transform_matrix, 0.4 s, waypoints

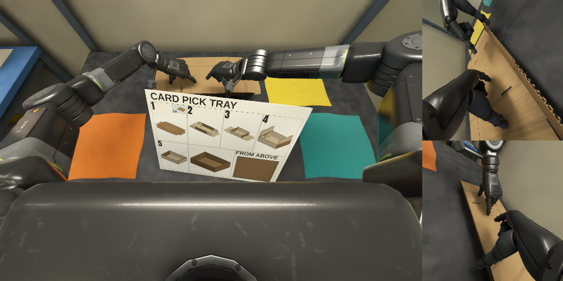R 525 -28 66, 12 13 -98, 66 73 18, 72, tips 15 -12 123, 16 106 124, 6 43 74, -10 41 66, -21 39 60. L 600 134 13, 32 1 -95, -5 100 -1, 72, tips 16 14 123, 15 -104 124, 6 -44 75, -10 -40 66, -22 -39 60. Base. Head 0 66. Camera 59 -1 574, 39 0 -92, 0 -100 0
right matrix: -0.742 0.660 0.117 0.525 0.670 0.731 0.131 -0.028 0.001 0.176 -0.984 0.066; gripper: 0.072; thumb: 0.015 -0.012 0.123; index: 0.016 0.106 0.124; middle: 0.006 0.043 0.074; ring: -0.010 0.041 0.066; little: -0.021 0.039 0.060
left matrix: -0.945 -0.051 0.323 0.600 -0.052 0.999 0.006 0.134 -0.322 -0.011 -0.947 0.013; gripper: 0.072; thumb: 0.016 0.014 0.123; index: 0.015 -0.104 0.124; middle: 0.006 -0.044 0.075; ring: -0.010 -0.040 0.066; little: -0.022 -0.039 0.060
base: 0.000 0.000 0.000
head: 0.001 1.152

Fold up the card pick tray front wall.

right matrix: -0.748 0.654 0.117 0.543 0.664 0.736 0.131 -0.027 0.000 0.176 -0.984 0.072; gripper: 0.071; middle: 0.006 0.043 0.075
left matrix: -0.947 -0.063 0.314 0.597 -0.061 0.998 0.015 0.135 -0.314 -0.005 -0.949 0.003; gripper: 0.055; thumb: 0.024 0.002 0.126; index: 0.018 -0.092 0.127; middle: 0.006 -0.043 0.075; little: -0.021 -0.039 0.060
head: 0.005 1.144
